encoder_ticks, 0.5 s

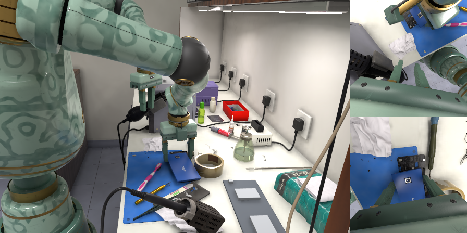R joints 81 5 -117 77 -121 71 -26, 435 -5 784, 1 0 -100, 100 -8 1, 74. L joints 103 32 -120 121 103 -77 54, 365 129 922, 0 1 -100, -84 -54 0, 30. Torso joints 357. Base. Camera 150 -737 1234, 32 87 -37, 94 -34 2
2965,2101,722,2924,673,2854,1755,74,3222,2414,685,3430,3221,1174,2664,30,357,0,0,2048

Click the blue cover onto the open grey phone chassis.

2975,2105,724,2938,674,2860,1759,80,3222,2414,685,3430,3221,1174,2664,30,357,0,0,2048
